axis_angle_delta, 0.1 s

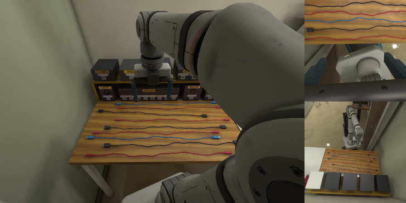R 338 -12 1110, -6 2 -100, -28 -96 0, 110. Base. Head -21 41. Camera 2 119 1403, 70 -27 -66, -36 -93 0

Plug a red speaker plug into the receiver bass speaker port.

position: 0.0 0.0 -2.1
base: 0.0 0.0 0.0
